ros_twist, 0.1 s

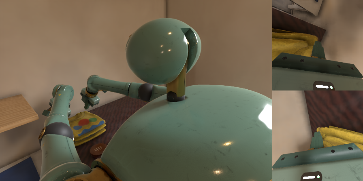R 768 -94 84, 55 10 -83, -81 -14 -56, 0. L 768 75 84, 59 11 -80, 79 14 60, 0. Base. Camera -72 265 487, 69 -64 -35, -70 -72 -6

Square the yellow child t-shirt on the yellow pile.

right_twist: {linear: {x: 0.000, y: -0.001, z: -0.012}, angular: {x: 0.00, y: 0.00, z: 0.00}}
right_gripper: {position: 0.000}
left_twist: {linear: {x: 0.001, y: 0.015, z: -0.020}, angular: {x: 0.00, y: 0.00, z: 0.00}}
left_gripper: {position: 0.001}
cmd_vel: {linear: {x: 0.000, y: 0.000}, angular: {z: 0.00}}
